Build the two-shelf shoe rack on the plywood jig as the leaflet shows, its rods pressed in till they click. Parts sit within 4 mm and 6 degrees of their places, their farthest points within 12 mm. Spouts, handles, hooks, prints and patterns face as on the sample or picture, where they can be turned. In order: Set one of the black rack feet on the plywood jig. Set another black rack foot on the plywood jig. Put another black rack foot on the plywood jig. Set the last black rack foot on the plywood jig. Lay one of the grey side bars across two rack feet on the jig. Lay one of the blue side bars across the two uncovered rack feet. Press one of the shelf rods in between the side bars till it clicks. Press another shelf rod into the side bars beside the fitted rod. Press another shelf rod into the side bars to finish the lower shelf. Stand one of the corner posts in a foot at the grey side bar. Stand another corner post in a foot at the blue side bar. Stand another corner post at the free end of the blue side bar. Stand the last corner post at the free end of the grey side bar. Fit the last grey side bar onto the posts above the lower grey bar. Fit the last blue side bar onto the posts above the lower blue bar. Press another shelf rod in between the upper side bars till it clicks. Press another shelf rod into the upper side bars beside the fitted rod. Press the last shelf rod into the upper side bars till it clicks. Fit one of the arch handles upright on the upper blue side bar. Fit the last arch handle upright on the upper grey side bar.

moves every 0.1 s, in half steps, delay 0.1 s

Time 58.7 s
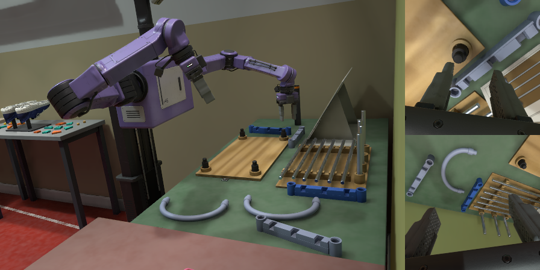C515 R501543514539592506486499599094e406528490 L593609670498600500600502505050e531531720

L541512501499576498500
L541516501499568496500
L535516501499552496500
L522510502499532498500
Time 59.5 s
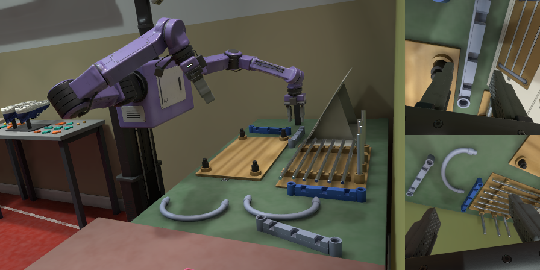C515 R501543514538592506486499599094e406528490 L602612670499600499589500454050e535532715

L500522500502498499491
L499544502
L498568501
Re500500500 L499576502501500498500e510526486
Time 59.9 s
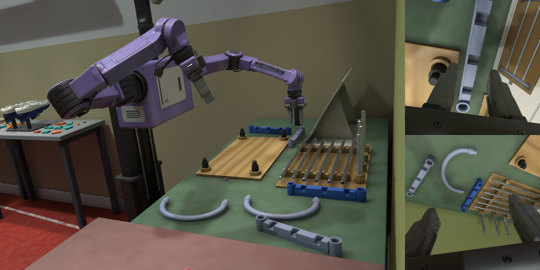C515 R501543514538592506486499599094e406528490 L602617671500600500589500455041e536533714

L500570500
L500558500
L500544500
L500534500
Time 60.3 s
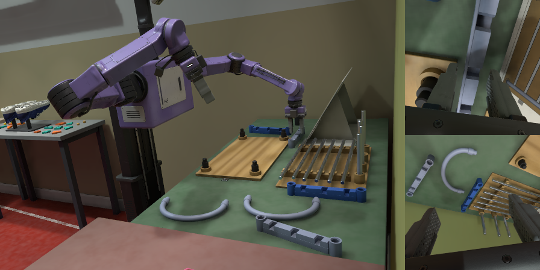C515 R501543514538592506486499599094e406528490 L602628671500600500589500455041e538537712

L500522500
hold
L500504500
hold
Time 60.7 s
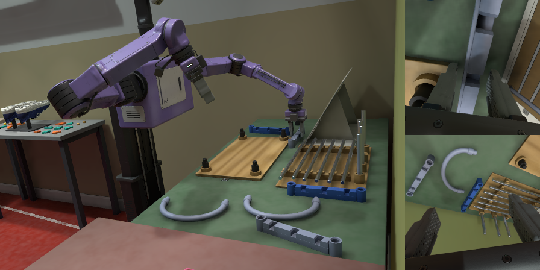C515 R501543514538592506486499599094e406528490 L602631671501600500589500455041e539538711

L498500501500500500460
hold
hold
hold
